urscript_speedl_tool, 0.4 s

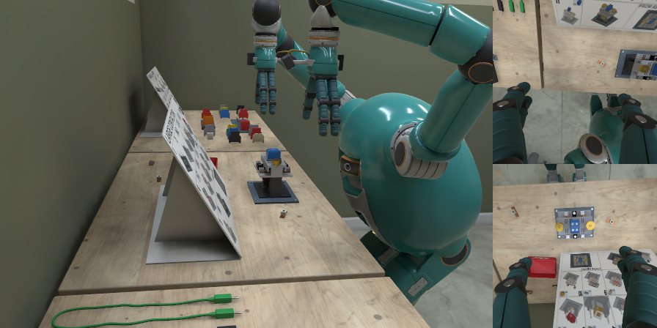R 50 182 1058, 0 100 0, 14 0 -99, 126, tips 0 -75 146, 12 74 147, -12 74 147. L 151 169 798, 0 100 0, -14 0 99, 126, tips 0 75 145, 12 -74 147, -12 -74 147. Base. Camera 443, 1 32 95, 100 -3 0

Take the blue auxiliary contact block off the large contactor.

speedl(in_tool([0.026, 0.001, 0.062, 0.00, 0.00, 0.00]), a=5) # right
rq_move(37) # right
set_thumb([0.000, 0.030, 0.000]) # right
set_index([0.000, -0.030, 0.000]) # right
set_middle([0.000, -0.030, 0.000]) # right
speedl(in_tool([0.000, 0.000, 0.000, 0.00, 0.00, 0.00]), a=5) # left
rq_move(0) # left
set_thumb([0.000, 0.000, 0.000]) # left
set_index([0.000, 0.000, 0.000]) # left
set_middle([0.000, 0.000, 0.000]) # left
set_base([0.000, 0.000, 0.000])
